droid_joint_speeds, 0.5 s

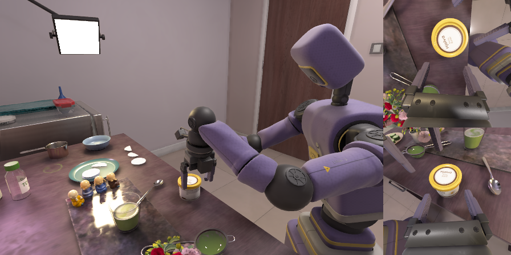R joints 59 18 -31 83 -96 66 -46, 491 22 42, 22 88 -42, 97 -25 -1, 68. L joints 93 28 -56 79 -104 108 -14, 475 113 81, 7 -12 -99, -86 -52 0, 68. Torso joints 165. Camera 442 595 395, 9 -94 -32, -100 -9 -2

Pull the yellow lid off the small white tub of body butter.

[0.19, 0.03, 0.04, 0.20, -0.03, 0.12, 0.29, 0.00, 0.24, -0.03, 0.07, -0.01, 0.10, 0.18, 0.07, 0.00, -0.078]
